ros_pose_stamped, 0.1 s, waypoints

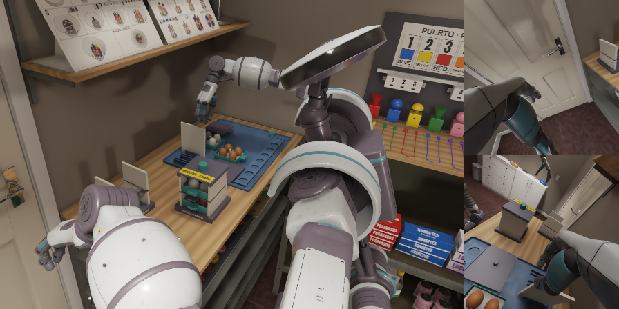R 621 -572 238, -2 0 -100, 27 96 -1, 20, tips 21 38 153, 29 78 155, 6 79 155. L 547 417 304, 1 0 -100, -100 -1 -1, 119, tips 22 14 152, 30 -130 154, 6 -130 154. Base. Camera 99 837 931, 23 -83 -51, -95 -29 5
right_pose: {position: {x: 0.6207, y: -0.5722, z: 0.2378}, orientation: {x: -0.134, y: -0.991, z: 0.003, w: 0.009}}
right_gripper: {position: 0.0205}
right_thumb: {thumb_x: 0.0215, thumb_y: 0.0375, thumb_z: 0.1532}
right_index: {index_x: 0.0293, index_y: 0.0784, index_z: 0.1550}
right_middle: {middle_x: 0.0060, middle_y: 0.0785, middle_z: 0.1550}
left_pose: {position: {x: 0.5472, y: 0.4172, z: 0.3044}, orientation: {x: -0.709, y: 0.705, z: -0.003, w: 0.004}}
left_gripper: {position: 0.1190}
left_thumb: {thumb_x: 0.0215, thumb_y: 0.0136, thumb_z: 0.1519}
left_index: {index_x: 0.0299, index_y: -0.1296, index_z: 0.1536}
left_middle: {middle_x: 0.0058, middle_y: -0.1302, middle_z: 0.1545}
base: {forward: 0.0000, left: 0.0000, turn_left: 0.000}

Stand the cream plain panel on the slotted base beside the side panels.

right_pose: {position: {x: 0.6280, y: -0.5738, z: 0.2402}, orientation: {x: -0.102, y: -0.995, z: 0.004, w: 0.003}}
right_thumb: {thumb_x: 0.0218, thumb_y: 0.0382, thumb_z: 0.1534}
right_middle: {middle_x: 0.0060, middle_y: 0.0795, middle_z: 0.1546}
left_pose: {position: {x: 0.5479, y: 0.4165, z: 0.3038}, orientation: {x: -0.707, y: 0.707, z: 0.000, w: 0.000}}
base: {forward: 0.0002, left: -0.0005, turn_left: 0.000}
